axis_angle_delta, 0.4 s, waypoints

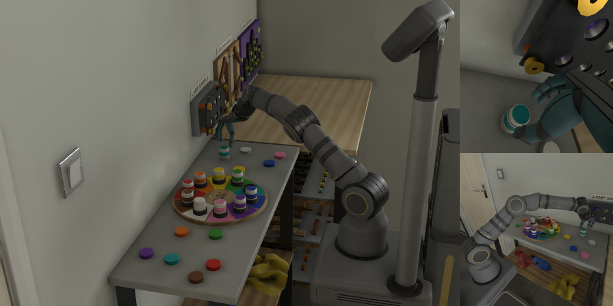R 559 -368 67, 11 14 -98, 79 -61 0, 50, tips 13 8 105, 18 70 106, 4 71 105. Base. Camera -4 1459 952, 26 -86 -44, -96 -27 -4

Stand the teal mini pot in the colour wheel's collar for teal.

position: 0.3 0.4 -3.0; gripper: 5.0; thumb: 0.0 0.1 0.0; index: 0.0 -0.1 0.0; middle: 0.0 -0.1 0.0
base: 0.0 0.0 0.0
